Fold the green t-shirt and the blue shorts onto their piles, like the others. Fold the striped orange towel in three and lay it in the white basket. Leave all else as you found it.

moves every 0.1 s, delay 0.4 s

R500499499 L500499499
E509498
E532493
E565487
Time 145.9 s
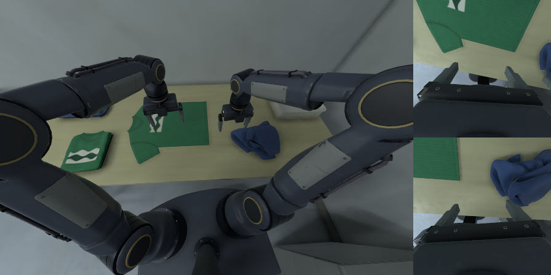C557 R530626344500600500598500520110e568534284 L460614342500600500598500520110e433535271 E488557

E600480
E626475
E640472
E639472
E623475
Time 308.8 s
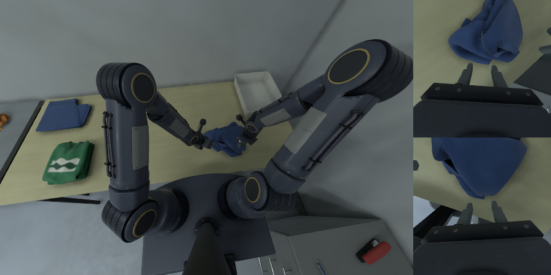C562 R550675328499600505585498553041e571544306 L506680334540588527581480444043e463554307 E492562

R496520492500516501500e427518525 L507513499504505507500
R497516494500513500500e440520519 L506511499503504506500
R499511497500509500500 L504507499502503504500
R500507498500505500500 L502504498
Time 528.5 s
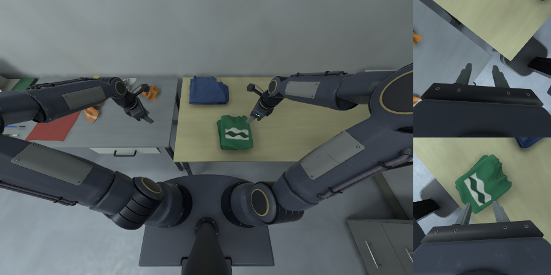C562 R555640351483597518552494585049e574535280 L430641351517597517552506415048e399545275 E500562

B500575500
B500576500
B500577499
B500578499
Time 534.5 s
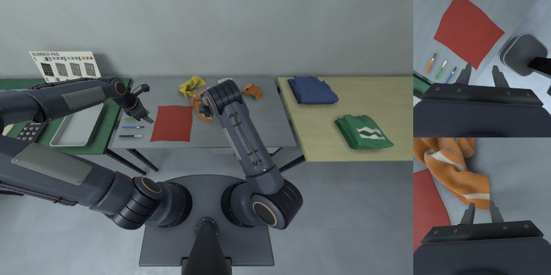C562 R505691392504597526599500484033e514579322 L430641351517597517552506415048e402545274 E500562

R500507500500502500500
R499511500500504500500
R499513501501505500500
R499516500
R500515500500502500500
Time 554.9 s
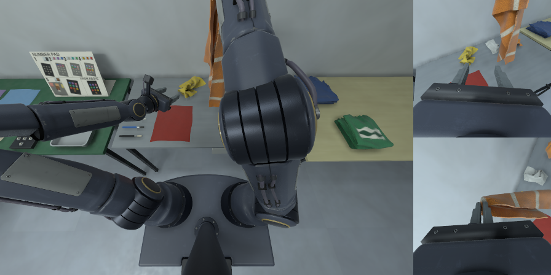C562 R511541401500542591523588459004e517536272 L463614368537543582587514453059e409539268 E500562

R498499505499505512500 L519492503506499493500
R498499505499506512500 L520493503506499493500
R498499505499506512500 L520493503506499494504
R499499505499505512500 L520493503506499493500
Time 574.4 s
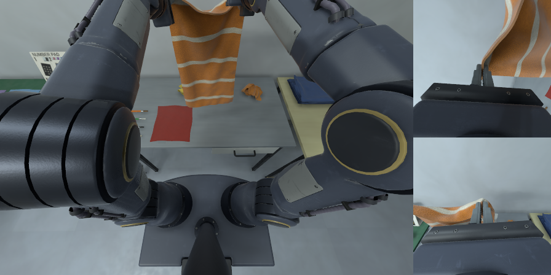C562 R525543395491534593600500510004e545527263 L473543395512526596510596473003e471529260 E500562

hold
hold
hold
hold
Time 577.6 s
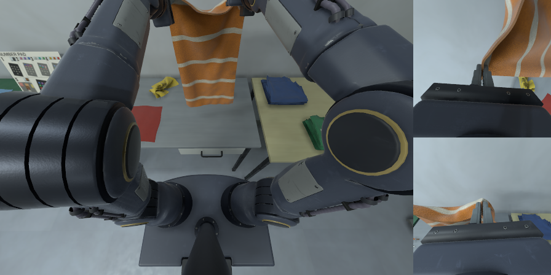C562 R525543395491534593600500510004e546527263 L473543395512526596510596473003e471529260 E500562

B501427501
B501424501
B501422501
B501423500
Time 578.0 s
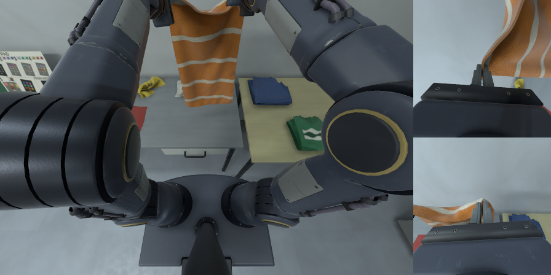C562 R525543395491534593600500510004e545527263 L473543395512526596510596473003e470529260 E500562

B501422501
B501421501
B502421501
B502421500
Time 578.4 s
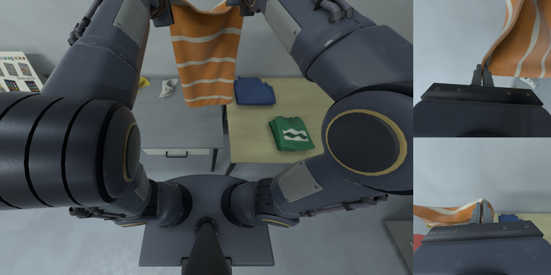C562 R525543395491534593600500510004e545527263 L473543395512526596510596473003e471529260 E500562

B501422500
B501423501
B501422501
B501426501
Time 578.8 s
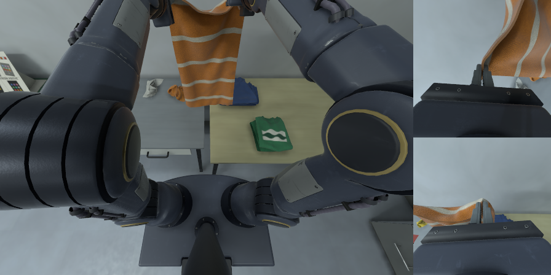C562 R525543395491534593600500510004e545527263 L473543395512526596510596473003e471529260 E500562

B501427501
B501428501
B501431500
B501432500
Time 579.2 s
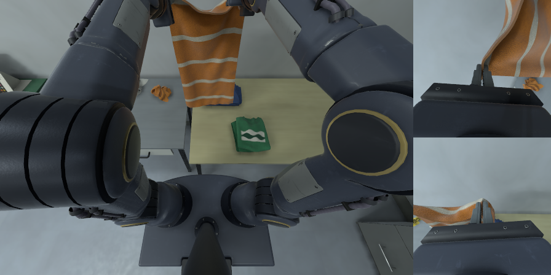C562 R525543395491534593600500510004e545527263 L473543395512526596510596473003e470529260 E500562

B501435500
B501439501
B501440501
B501443501
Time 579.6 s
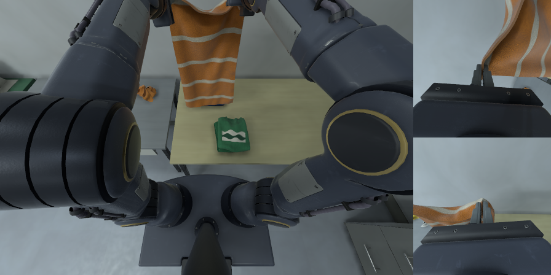C562 R525543395491534593600500510004e545527263 L473543395512526596510596473003e471529260 E500562

B501447500
B501450500
B501454500
B501458501
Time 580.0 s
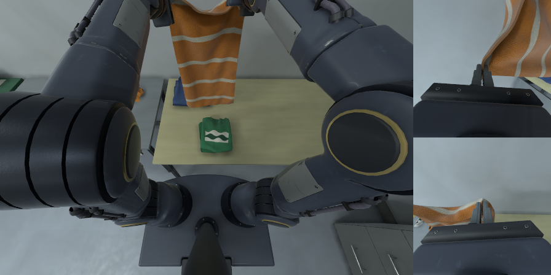C562 R525543395491534593600500510004e545527263 L473543395512526596510596473003e471529260 E500562

B500462501
B500467500
B500470500
B501473500
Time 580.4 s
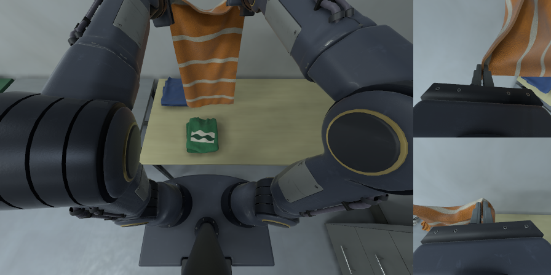C562 R525543395491534593600500510004e545527263 L473543395512526596510596473003e471529260 E500562

B501478500
B500483500
B500488500
B500492500
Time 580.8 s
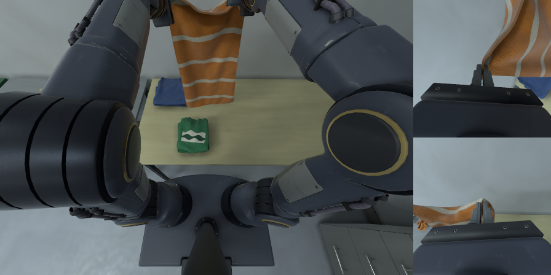C562 R525543395491534593600500510004e545527263 L473543395512526596510596473003e471529260 E500562

hold
B500496500
B501492500
B501485501
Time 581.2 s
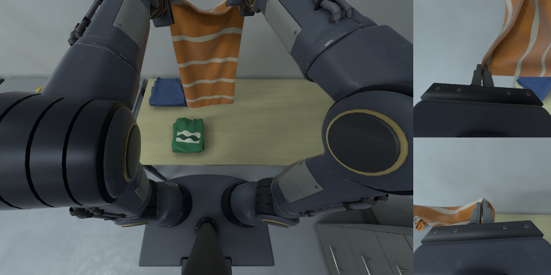C562 R525543395491534593600500510004e545527263 L473543395512526596510596473003e471529260 E500562

R503499499 B502478501
B502472500
B503465500
B503459500
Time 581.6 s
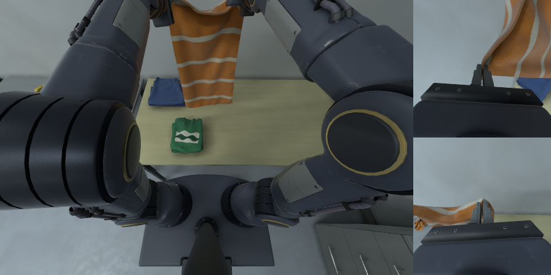C562 R525543395491534593600500510004e546527263 L473543395512526596511596473003e472529260 E500562

B504453501
B504449501
B504444501
B505438501
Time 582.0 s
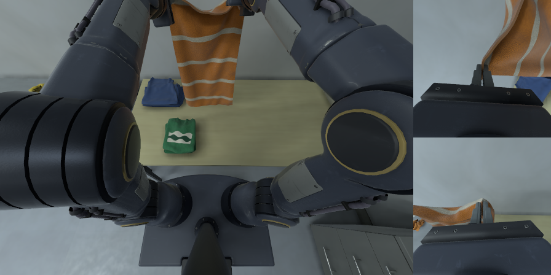C562 R525543395491534593600500510004e546527263 L473543395512526596511596473003e472529260 E500562

B505436501
B506431501
B505430500
B506426501
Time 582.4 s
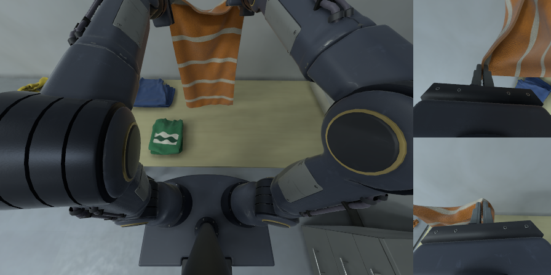C562 R525543395491534593600500510004e545527263 L473543395512526596510596473003e471529260 E500562

B506426501
B506424501
B506424501
B506425501
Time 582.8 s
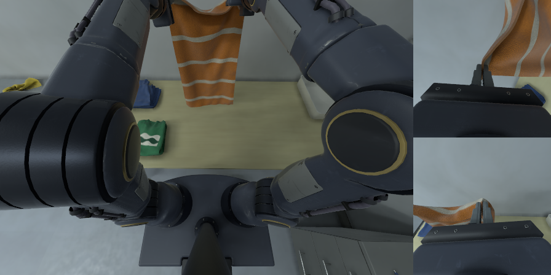C562 R525543395491534593600500510004e545527263 L473543395512526596510596473003e471529260 E500562

B506426501
B506427501
B506428501
B505432501
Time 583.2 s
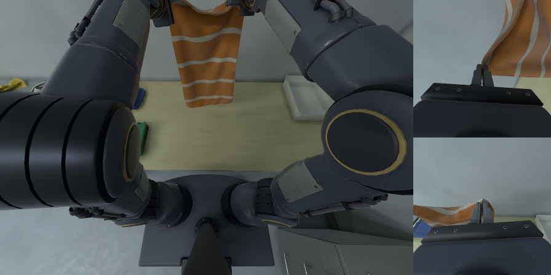C562 R525543395491534593600500510004e545527263 L473543395512526596510596473003e471529260 E500562

B505434501
B505438501
B504444501
B504448500
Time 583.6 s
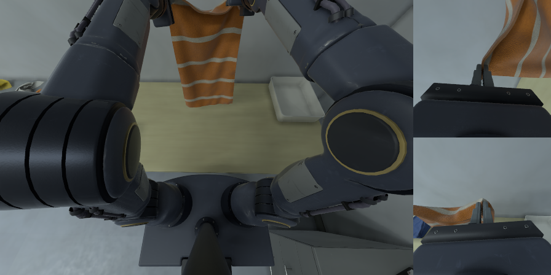C562 R525543395491534593600500510004e545527263 L473543395512526596510596473003e471529260 E500562

B504455500
B503459501
B502465501
B502471500
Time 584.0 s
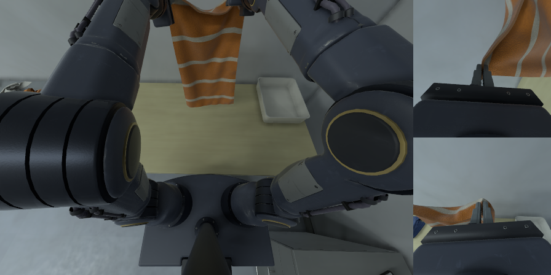C562 R525543395491534593600500510004e545527263 L473543395512526596510596473003e470529260 E500562

B502478500
B502485500
B501491500
hold
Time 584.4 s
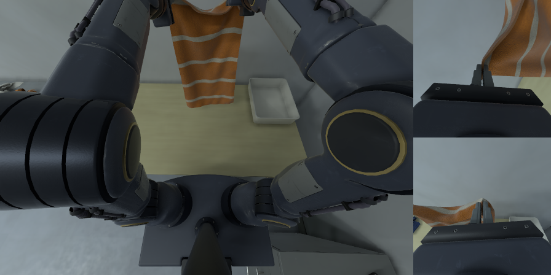C562 R525543395491534593600500510004e544527263 L473543395512526596510596473003e470529260 E500562

hold
hold
hold
hold
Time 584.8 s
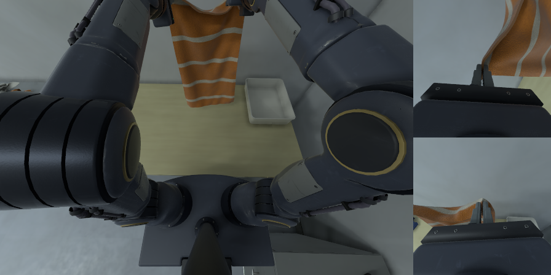C562 R525543395491534593600500510004e545527263 L473543395512526596510596473003e470529260 E500562

hold
hold
hold
hold
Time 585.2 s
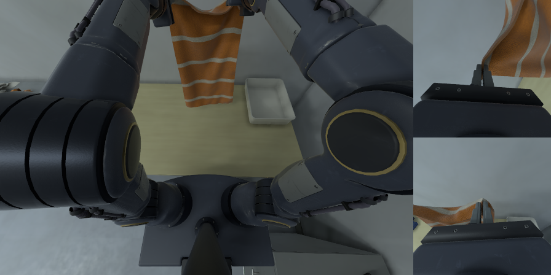C562 R525543395491534593600500510004e545527263 L473543395512526596510596473003e471529260 E500562

hold
hold
hold
hold
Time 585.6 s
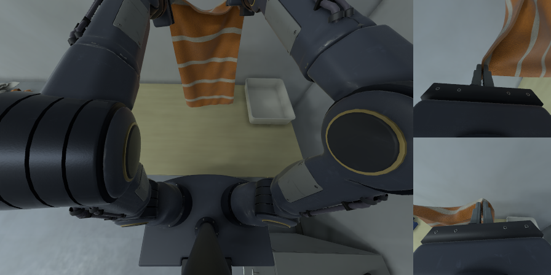C562 R525543395491534593600500510004e545527263 L473543395512526596510596473003e471529260 E500562

hold
hold
hold
hold
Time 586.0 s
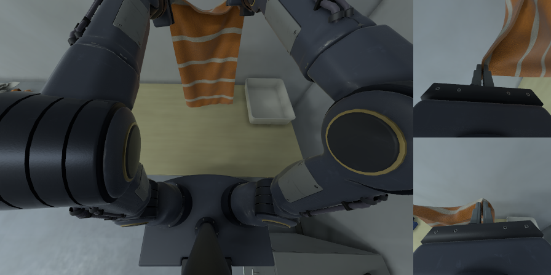C562 R525543395491534593600500510004e545527263 L473543395512526596510596473003e471529260 E500562

hold
hold
hold
hold
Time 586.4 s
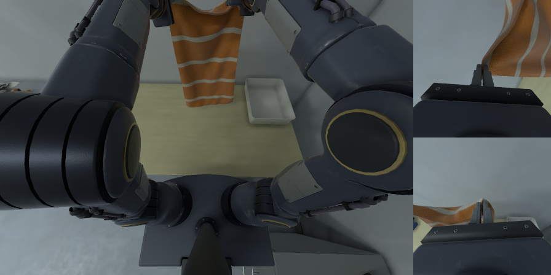C562 R525543395491534593600500510004e545527263 L473543395512526596510596473003e471529260 E500562

hold
hold
hold
hold
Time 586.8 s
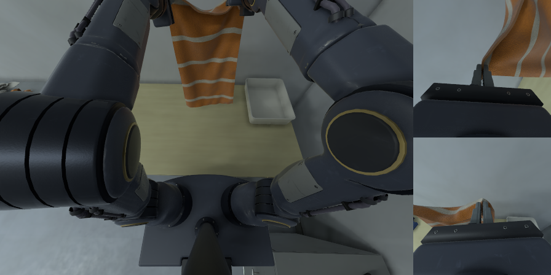C562 R525543395491534593600500510004e545527263 L473543395512526596510596473003e471529260 E500562

hold
R501499503 L500499503
R501499507501501500500 L501499508501499500500
R502500513 L502500513
R502500516502502500500 L502500517502499501500
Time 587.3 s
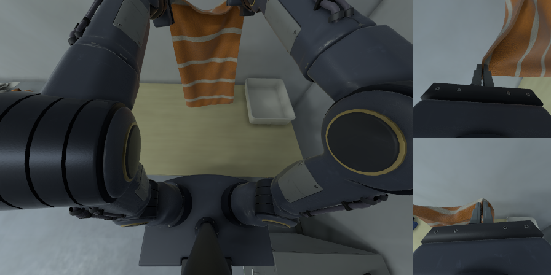C562 R525543395491534593600500510004e545527263 L473543395512526596510596473003e471529260 E500562

R504501518502502500500 L501501519502499501500
R503502518503502500500 L501501519502499500500
R503502518502502499500 L502501518502499500500
R503502517502502499500 L503501517
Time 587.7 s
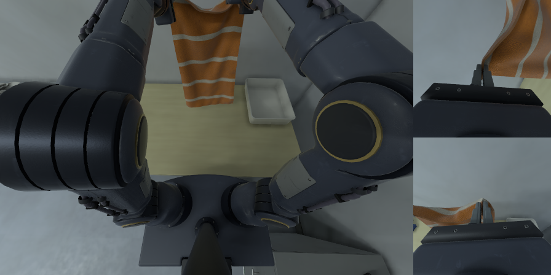C562 R526543400492533594600500508004e543528268 L474543400511525596510596474003e472530265 E500562

R503503518502502500500 L502502517502499501500
R503504518502502500500 L502502518502498501500
R503504518502502500500 L502503519502498500500
R504504517502502500500 L502503518502499500500
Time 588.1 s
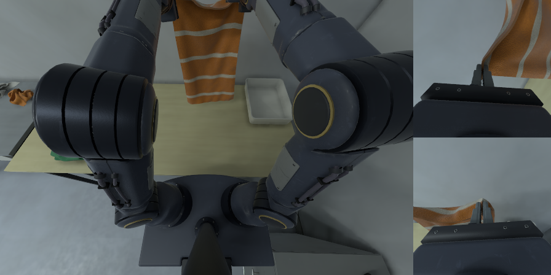C562 R528544409495531595600500505004e539530275 L475544409509523597510597476003e474532273 E500562

R504504517503502500500 L501503517502499500500e507510519
R503505517503502500500 L502503517502499501500
R503505517502502500500 L502504518502499501500
R503505518502502499500 L502504518502499500500
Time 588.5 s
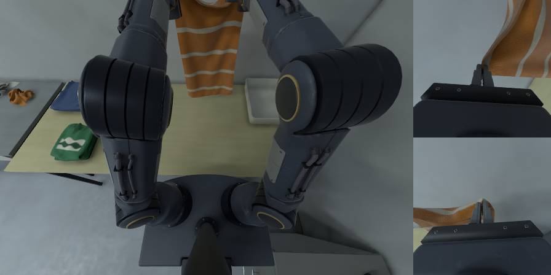C562 R529547416498528596600500502004e537533282 L475546417507521598510597479003e476535281 E500562

R503505518502502499500 L501504518502499500500
R503505517502502500500 L502504518
R503506517502501500500 L502505517502499500500
R503506516502501500500 L502506516
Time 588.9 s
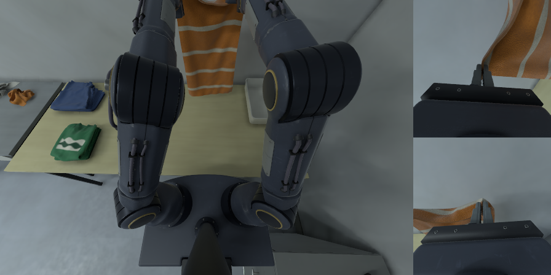C562 R530549425500526597600500500004e534536289 L476548425505519598510598481003e479540289 E500562

R504507516502501500500 L502506516
R503508516502500500500 L502507517501500500500
R503508516 L502508516502500500500
R502508516502500500500 L502508516
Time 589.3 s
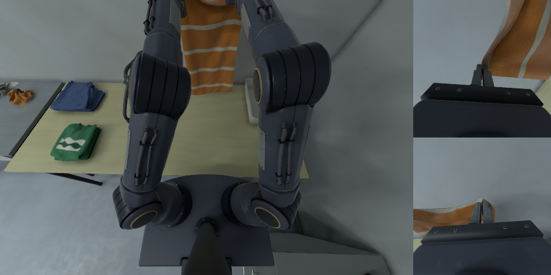C562 R532552432502523597600500498004e533540296 L477550433504517599510598483003e481545296 E500562

R502509516 L502509515
R502510515502500500500 L501509515501500500500
R503510515502500499500 L501510515502500500500
R503510514502500499500 L502510514
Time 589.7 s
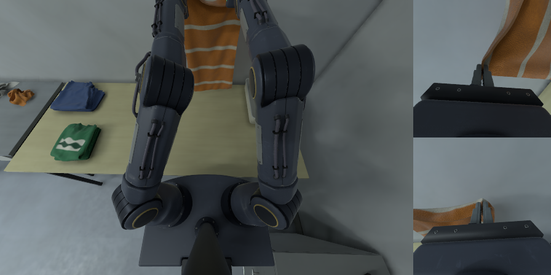C562 R533556440502521598600500498004e534545303 L478554440504515599510598484003e481550304 E500562

R502510514502500500500 L502511514
R502510514502501500500 L501511514502500500500
R502511514502501500500 L501511514
R502512514 L501511514
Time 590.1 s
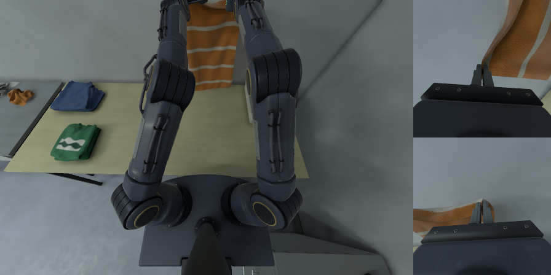C563 R534560447502519598600500498004e535551310 L479558447504514599510598486003e480557310 E500562

R503512514502500500500 L501512514501500501500
R503511513 L502512513
R503511513502500500500 L501512513502500500500
R502511512 L501512512
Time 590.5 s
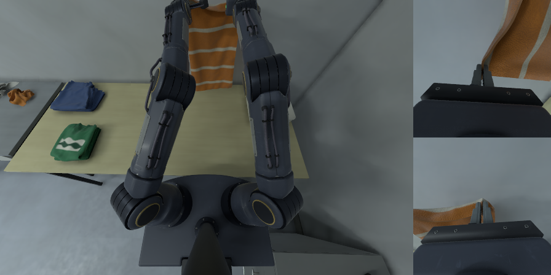C563 R535565453503517599600500497004e535557317 L480564454504512599510599487003e480564317 E500562

R502510510 L500510510
R501506506501500499500 L501506506501500500500
R501503502 L500503502
hold
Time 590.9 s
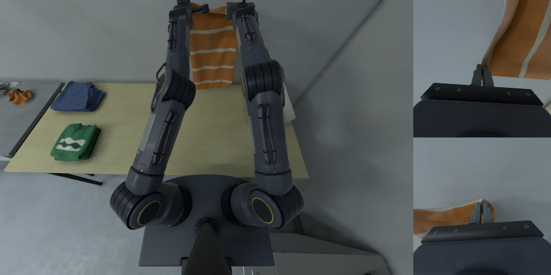C563 R536571460502515599600500498004e536565323 L480569460504511599510599489003e478573324 E500562

hold
L500499497
hold
hold
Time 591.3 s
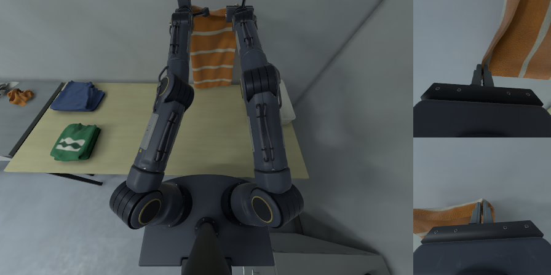C563 R536573462502514599600500498004e537569325 L480571463504510599510599489003e476578326 E500562

L499499496
R501499498
hold
hold
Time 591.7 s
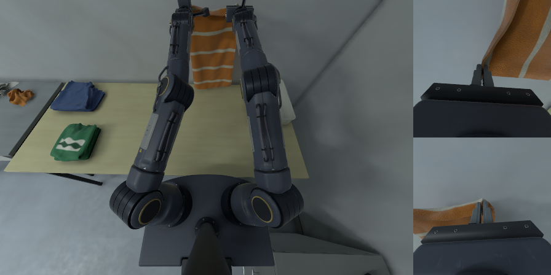C563 R536573462502514599600500498004e537569325 L481571463504510599510599489003e477578326 E500562

hold
hold
hold
hold
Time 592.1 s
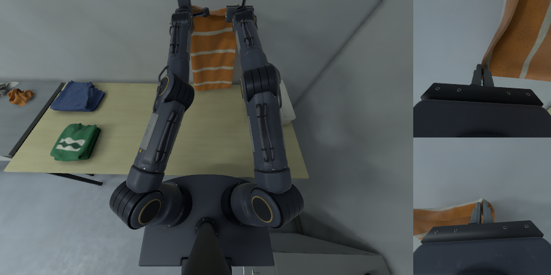C563 R537573462502514599600500498004e537569325 L481571462504510599510599489003e477577326 E500562

hold
hold
hold
hold
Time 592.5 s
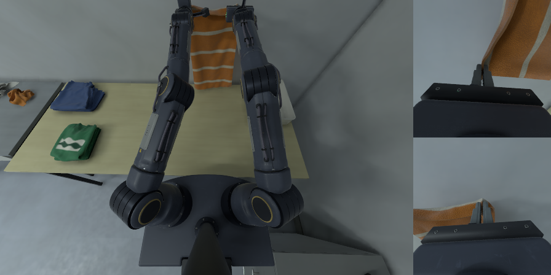C563 R537573462502514599600500498004e537569325 L481571462504510599510599489003e477577326 E500562

hold
hold
hold
hold
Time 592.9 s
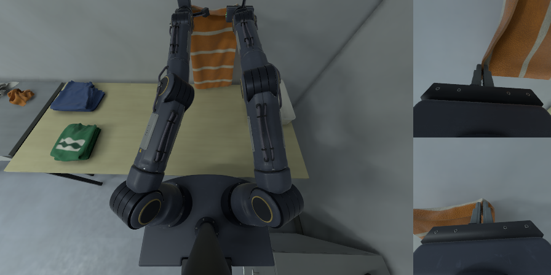C563 R537573462502514599600500498004e537569325 L481571462504510599510599489003e477577326 E500562

hold
hold
hold
hold
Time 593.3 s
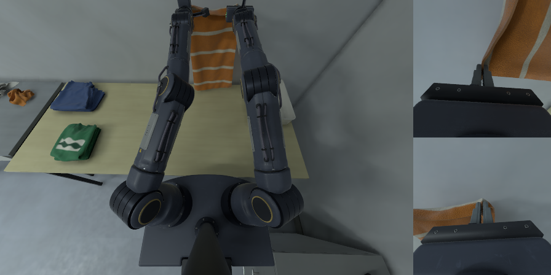C563 R537573462502514599600500498004e537569325 L481571462504510599510599489003e477577326 E500562

hold
hold
hold
hold
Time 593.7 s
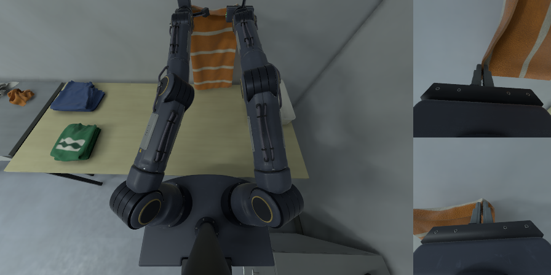C563 R537573462502514599600500498004e537569325 L481571462504510599510599489003e477577326 E500562

hold
hold
hold
hold
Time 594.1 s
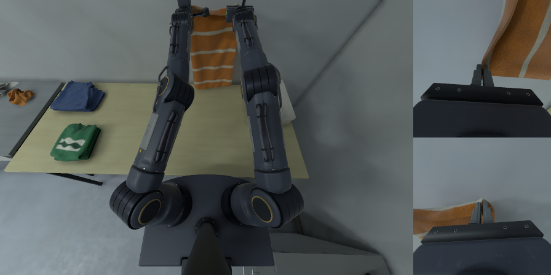C563 R537573462502514599600500498004e537569325 L481571462504510599510599489003e477577326 E500562

hold
hold
hold
hold
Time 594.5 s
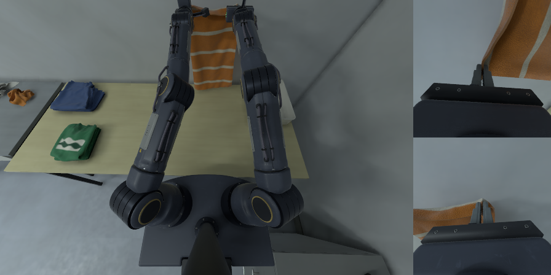C563 R537573462502514599600500498004e537569325 L481571462504510599510599489003e477577326 E500562

R500506497500501500500 L500507497500500500500
R500515496 L499515496499500500500
R499525494498500500500 L499525493498500500500e508496495
R500530490497500500500 L497529489498500500500
R500530482495500500500 L498530482496500500500
